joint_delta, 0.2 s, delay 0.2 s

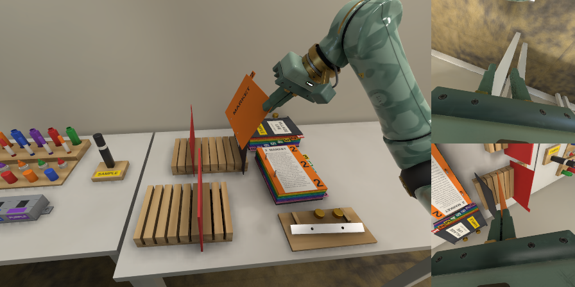R joints 74 42 -26 106 121 -127 99, 550 -234 1134, 45 39 -80, 1 90 45, 1. L joints -16 6 -13 119 38 -95 39, 293 149 662, 19 -22 -96, 8 97 -21, 28. Torso joints 287. Base. Head -12 37. Camera 171 -19 1337, 78 -17 -61, -21 -98 0

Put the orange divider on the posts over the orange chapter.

R266573770503598602322499 L500500500501500499500500 B500500500
